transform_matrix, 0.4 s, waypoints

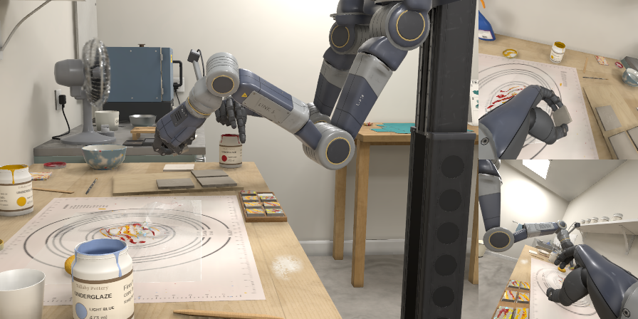R 421 19 1040, -10 73 -67, 26 67 69, 49, tips 15 15 125, 24 79 126, 6 79 126, -10 40 66, -21 39 60. L 569 181 1029, -6 -75 -65, -93 -19 30, 33, tips 15 -24 124, 24 -72 125, 7 -72 125, -10 -43 56, -22 -42 51. Base. Camera 486 1407 1206, -5 -98 -17, -100 5 0
right matrix: -0.961 0.256 -0.104 0.421 0.101 0.675 0.731 0.019 0.257 0.692 -0.674 1.040; gripper: 0.049; thumb: 0.015 0.015 0.125; index: 0.024 0.079 0.126; middle: 0.006 0.079 0.126; ring: -0.010 0.040 0.066; little: -0.021 0.039 0.060
left matrix: 0.354 -0.933 -0.059 0.569 -0.628 -0.191 -0.754 0.181 0.693 0.304 -0.654 1.029; gripper: 0.033; thumb: 0.015 -0.024 0.124; index: 0.024 -0.072 0.125; middle: 0.007 -0.072 0.125; ring: -0.010 -0.043 0.056; little: -0.022 -0.042 0.051
base: 0.000 0.000 0.000

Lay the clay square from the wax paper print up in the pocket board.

right matrix: -0.919 0.390 -0.067 0.457 0.064 0.313 0.948 -0.014 0.390 0.866 -0.312 1.074; thumb: 0.015 0.014 0.125; middle: 0.006 0.078 0.126
left matrix: 0.445 -0.895 -0.033 0.516 -0.245 -0.086 -0.966 0.101 0.861 0.438 -0.258 1.073; gripper: 0.019; thumb: 0.016 -0.036 0.121; index: 0.023 -0.065 0.123; middle: 0.006 -0.066 0.123; ring: -0.010 -0.042 0.056
